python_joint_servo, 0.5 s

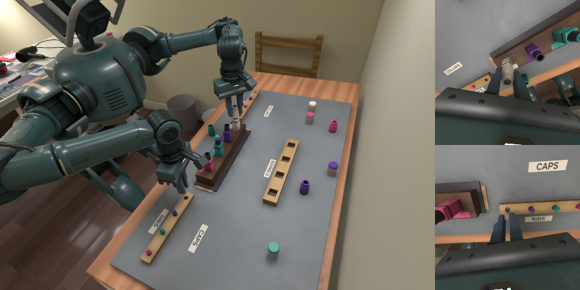R joints 111 47 -109 110 -78 82 49, 430 -199 75, -1 0 -100, 17 -99 0, 10. L joints 95 30 -81 96 96 -101 -156, 460 102 126, 0 0 -100, -68 -73 0, 24. Torso joints 293. Base. Camera 752 -512 604, -39 63 -67, 89 43 -11
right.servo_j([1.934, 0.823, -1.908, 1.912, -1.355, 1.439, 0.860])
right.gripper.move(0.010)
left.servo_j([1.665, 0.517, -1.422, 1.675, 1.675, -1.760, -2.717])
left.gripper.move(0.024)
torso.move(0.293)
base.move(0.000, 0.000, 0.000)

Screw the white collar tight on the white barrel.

right.gripper.move(0.000)
left.servo_j([1.665, 0.517, -1.422, 1.674, 1.676, -1.760, -2.527])
left.gripper.move(0.035)
